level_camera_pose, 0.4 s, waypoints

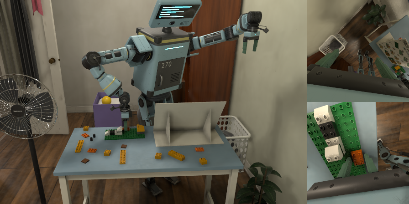R -184 800 1523, 0 100 -1, -11 1 99, 39. L 628 316 1675, 0 100 0, -77 0 -64, 110. Base. Camera 828, 0 38 93, 100 0 0
R454700631500600499489501599039 L657579669500600500423500436110 B500500500

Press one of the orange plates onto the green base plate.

R454697631
